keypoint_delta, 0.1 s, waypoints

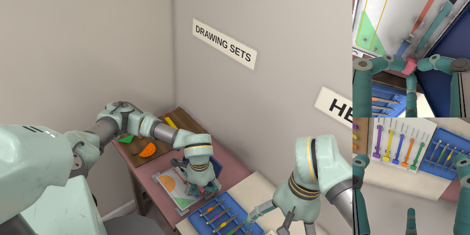R 241 610 302, 0 100 0, -41 0 91, 142, tips 0 -82 147, 71 41 147, -71 41 147. L 76 806 528, 10 99 7, -11 -6 99, 22, tips 0 20 132, 16 -9 132, -16 -9 132. Base. Camera 1505, -1 67 74, 100 2 0

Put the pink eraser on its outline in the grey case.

R500500500 L503502500502501487499499516t500498499i497502498m503501498 B500501500
